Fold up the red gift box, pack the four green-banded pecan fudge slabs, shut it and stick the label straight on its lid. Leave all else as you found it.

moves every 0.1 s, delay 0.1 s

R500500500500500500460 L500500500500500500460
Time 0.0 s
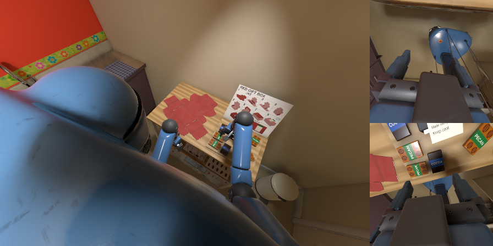C557 R568675330500600500577500436094e557640254 L482685326500600500577500436094e458647252 E540558

R505503488501500500460 L514500504500500499460
R513509470502500501460 L536501509500500498460
R518513458503500501460 L549502512500500497500
R520514455504500501469 L553502513500500496500
R520514456504500500500 L554502514500500495462
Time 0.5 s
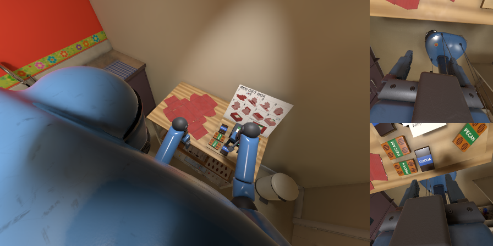C557 R574679317499600504577503436055e557645243 L498686330503600500577498436077e458649261 E540558

R520513456503500500500 L553502514500500495500
R519513456503500501500 L552502514500500495500
R518513456503500501500 L552502515500500496500
R514510468 L539502510499500497500
R506504486 L518500504
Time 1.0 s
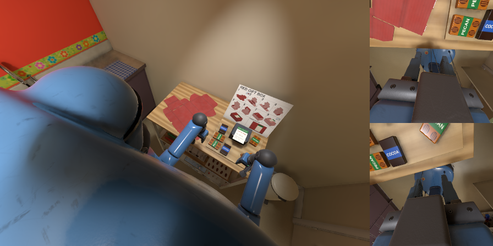C557 R585687292497599511577509437046e553651216 L528687338510600500577492436046e470651282 E540558

hold
R499500501
hold
hold
L500500500
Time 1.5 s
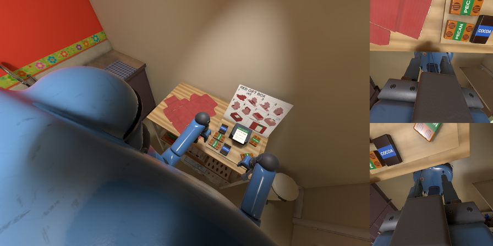C557 R585687291498599510577508437046e553651216 L529687338511599499577491436046e470651282 E540558

hold
hold
hold
B500502500
B500506499
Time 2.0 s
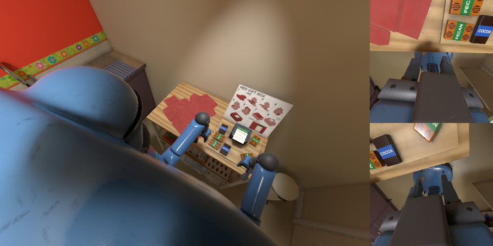C557 R585687291498599510577508437046e553651216 L529687338511599500577491436046e470651282 E540558

B499511497
B499516495
B499522494
B499527492
B499532491
